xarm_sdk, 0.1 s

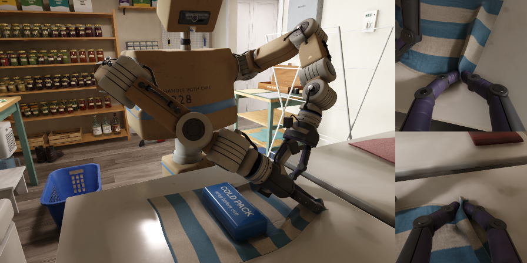R 602 3 14, 30 75 -59, 93 -36 1, 0, tips 0 -9 148, 0 8 149. L 484 40 17, 5 -55 -84, -99 -10 1, 0, tips 0 7 148, 0 -9 148. Base. Camera 889 -436 332, -83 46 -30, 49 87 -3
right.set_servo_cartesian([601.7, 3.1, 14.5, 179.5, -54.1, 69.1])
right.set_gripper_position(0)
right.move_thumb(0.0, -8.6, 148.0)
right.move_index(0.0, 8.1, 148.6)
left.set_servo_cartesian([484.3, 39.9, 17.1, 179.5, -33.3, -83.8])
left.set_gripper_position(0)
left.move_thumb(0.0, 6.7, 147.6)
left.move_index(0.0, -9.3, 148.1)
base.move(0.0, 0.0, 0.0)

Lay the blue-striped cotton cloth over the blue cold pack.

right.set_servo_cartesian([602.1, 0.0, 18.9, 179.5, -53.8, 68.9])
right.move_thumb(0.0, 25.0, 126.6)
right.move_index(0.0, -36.3, 115.1)
left.set_servo_cartesian([485.0, 38.1, 22.9, 179.7, -33.2, -83.7])
left.move_thumb(0.0, -27.2, 124.7)
left.move_index(0.0, 36.6, 113.2)
base.move(0.2, 0.0, 0.0)
